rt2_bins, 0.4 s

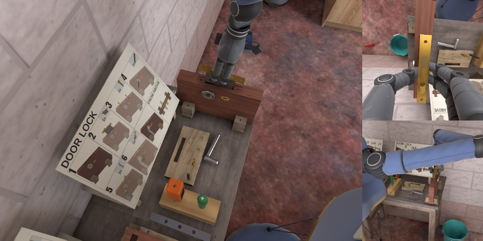R 611 -321 1055, 9 11 -99, -33 94 8, 7, tips 0 -15 175, 15 15 178, -15 15 178. Base. Camera 355 164 1769, 32 -34 -89, -79 -62 -5

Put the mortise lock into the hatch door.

0 127 127 125 125 139 128 255 128 128 128 128 128 128 128 128 128 128 128 128
